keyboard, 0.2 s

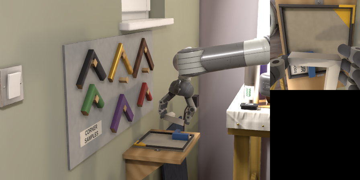R 180 498 2000, -23 97 0, -89 -21 41, 97, tips 0 -61 176, 30 52 178, 0 59 178, -30 59 178. Camera 1517, 0 18 98, 100 2 0

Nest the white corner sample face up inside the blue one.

> d2 f22 s1 q3 l7 x15
